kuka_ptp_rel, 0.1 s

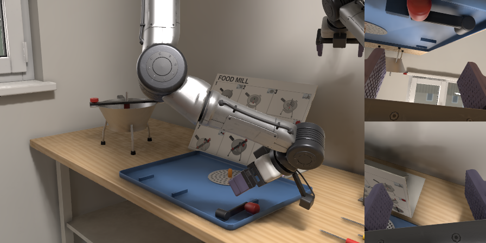R joints -2 16 -34 138 -15 -90 34, 385 -132 377, 72 -1 -70, -1 -100 0, 94. L joints -24 -2 -66 76 -57 -109 -40, 22 29 94, 31 71 -64, -92 40 0, 94. Torso joints 775. Base. Camera -881 -168 447, 90 37 -23, 37 -93 0

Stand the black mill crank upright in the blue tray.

R: PTP_REL {A1 0.08, A2 -0.01, A3 0.04, A4 0.08, A5 0.05, A6 -0.14, A7 -0.06}
L: PTP_REL {A1 -0.04, A2 -0.78, A3 1.37, A4 -1.41, A5 -0.77, A6 1.37, A7 -0.06}
L: GRIP(53.6)
